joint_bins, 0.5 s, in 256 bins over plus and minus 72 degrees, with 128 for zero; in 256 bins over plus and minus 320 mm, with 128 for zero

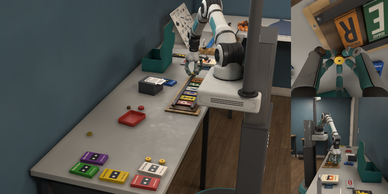R joints 62 59 73 0 48 -75, 367 -574 56, 0 0 -100, 97 24 0, 34, tips 0 -25 147, 24 -8 147, 15 20 146, -15 20 147, -24 -8 147. Torso joints 733. Base. Camera -227 1961 1078, 31 -85 -42, -94 -34 -1

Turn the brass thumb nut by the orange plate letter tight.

128 128 128 128 128 28 56 128 128 128 128 128 128 128 128 128 128 128 128 128 128 128 128 128 128 128
